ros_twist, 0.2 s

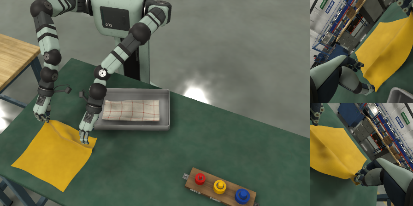R 675 -150 71, 6 -1 -100, 98 -18 6, 0, tips 13 34 105, 18 43 106, 3 39 105, -11 38 102. L 700 43 59, 6 -2 -100, -98 19 -6, 58, tips 12 -4 104, 18 -74 108, 4 -75 105, -10 -75 102. Base. Camera 1354 482 1159, -62 -14 -77, -23 97 0

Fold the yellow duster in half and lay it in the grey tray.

right_twist: {linear: {x: 0.000, y: 0.000, z: 0.000}, angular: {x: 0.00, y: 0.00, z: 0.00}}
right_gripper: {position: 0.001}
right_thumb: {thumb_x: 0.000, thumb_y: 0.000, thumb_z: 0.000}
right_index: {index_x: 0.000, index_y: 0.000, index_z: 0.000}
right_middle: {middle_x: 0.000, middle_y: 0.000, middle_z: 0.000}
right_ring: {ring_x: 0.000, ring_y: 0.000, ring_z: 0.000}
left_twist: {linear: {x: -0.006, y: -0.011, z: -0.014}, angular: {x: 0.00, y: 0.00, z: 0.00}}
left_gripper: {position: 0.060}
left_thumb: {thumb_x: 0.000, thumb_y: 0.000, thumb_z: 0.000}
left_index: {index_x: 0.001, index_y: -0.001, index_z: -0.006}
left_middle: {middle_x: 0.000, middle_y: 0.000, middle_z: 0.000}
left_ring: {ring_x: 0.000, ring_y: 0.000, ring_z: 0.000}
cmd_vel: {linear: {x: 0.000, y: 0.000}, angular: {z: 0.00}}
